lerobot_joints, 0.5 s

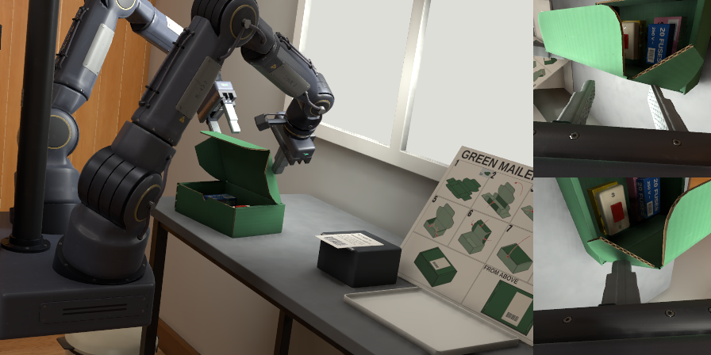R joints -33 34 -21 89 32 52 -4, 513 21 156, 11 58 -81, -4 82 58, 0. L joints -7 25 -29 85 36 80 -27, 493 222 181, 7 -69 -72, -4 72 -70, 61. Torso joints 424. Base. Camera -486 -1507 524, 52 82 -21, 85 -51 13
{"right_j1.pos": -33.3, "right_j2.pos": 34.3, "right_j3.pos": -21.4, "right_j4.pos": 88.8, "right_j5.pos": 32.0, "right_j6.pos": 52.0, "right_j7.pos": -3.7, "right_grip.pos": 0, "left_j1.pos": -6.5, "left_j2.pos": 25.0, "left_j3.pos": -29.4, "left_j4.pos": 85.1, "left_j5.pos": 36.4, "left_j6.pos": 80.2, "left_j7.pos": -26.7, "left_grip.pos": 55, "t1.pos": 424.4, "forward.pos": 0.0, "left.pos": 0.0, "turn_left.pos": 0.0}

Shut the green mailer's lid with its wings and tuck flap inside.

{"right_j1.pos": -34.2, "right_j2.pos": 31.6, "right_j3.pos": -20.2, "right_j4.pos": 98.0, "right_j5.pos": 33.5, "right_j6.pos": 43.2, "right_j7.pos": -6.5, "right_grip.pos": 0, "left_j1.pos": -14.7, "left_j2.pos": 21.4, "left_j3.pos": -31.5, "left_j4.pos": 92.8, "left_j5.pos": 26.4, "left_j6.pos": 70.5, "left_j7.pos": -21.0, "left_grip.pos": 54, "t1.pos": 423.8, "forward.pos": 0.0, "left.pos": 0.0, "turn_left.pos": 0.0}
